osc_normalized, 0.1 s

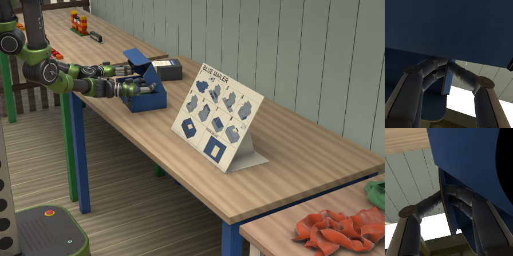R 582 -134 124, 99 12 -2, -12 99 6, 0, tips 0 -13 144, 12 0 143, -12 4 145. L 597 89 124, 97 -23 -2, 22 97 -8, 0, tips 0 6 143, 12 -8 147, -12 -8 145. Base. Camera -510 -2223 995, 48 77 -42, 85 -53 0

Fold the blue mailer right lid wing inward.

[0.000, 0.000, 0.000, 0.000, 0.000, 0.000, 1.00, 0.000, 0.000, 0.000, 0.000, 0.000, 0.000, 0.000, 0.000, 0.000, 0.000, 0.000, 0.000, 0.000, 0.000, 0.000, 0.99, 0.000, 0.000, 0.000, 0.000, 0.000, 0.000, 0.000, 0.000, 0.000, 0.000, 0.000, 0.000]
